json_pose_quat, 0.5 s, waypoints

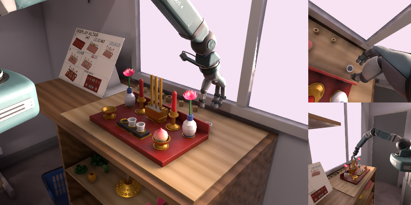R 633 -320 115, -20 12 -97, 84 -50 -23, 40, tips 15 20 125, 24 74 126, 7 75 125. Base. Camera -196 -553 509, 80 43 -42, 48 -88 1
{"arm": {"position": [0.633, -0.320, 0.115], "rotation": [0.103, -0.863, -0.490, 0.057], "gripper": 0.040, "thumb": [0.015, 0.020, 0.125], "index": [0.024, 0.074, 0.126], "middle": [0.007, 0.075, 0.125]}, "base": [0.000, 0.000, 0.000]}

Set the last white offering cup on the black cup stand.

{"arm": {"position": [0.638, -0.325, 0.050], "rotation": [0.100, -0.864, -0.491, 0.056], "gripper": 0.039, "thumb": [0.015, 0.021, 0.125], "middle": [0.007, 0.074, 0.125]}}
